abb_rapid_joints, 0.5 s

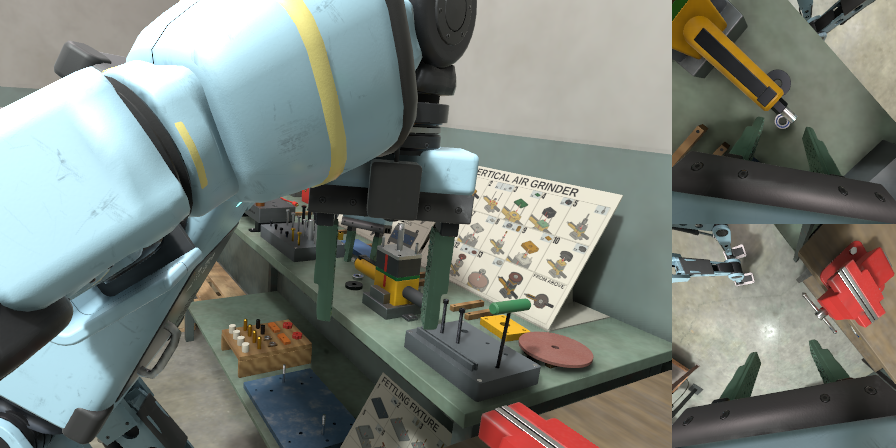R joints 153 78 -89 122 -64 115 -40, 344 -382 258, -1 -1 -100, 100 0 -1, 68. L joints 127 87 -103 123 -80 86 -85, 358 393 46, -11 -18 -98, -87 49 1, 54. Torso joints 388. Base. Camera 314 -738 407, -2 97 -24, 100 3 7
T_ROB_R: MoveAbsJ [153.2,78.1,-89.3,121.8,-63.8,115.4,-40.1], vmax, fine, tool0;
T_ROB_R: g_MoveTo 68.3;
T_ROB_L: MoveAbsJ [127.3,87.3,-102.7,122.7,-79.8,85.8,-84.8], vmax, fine, tool0;
T_ROB_L: g_MoveTo 54.4;
Set_torso [387.6];
Set_base [0.0,0.0,0.0];

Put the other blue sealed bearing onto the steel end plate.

T_ROB_L: MoveAbsJ [123.3,86.8,-104.7,122.9,-82.8,80.4,-84.9], vmax, fine, tool0;
T_ROB_L: g_MoveTo 46.3;
Set_base [0.2,0.0,0.0];
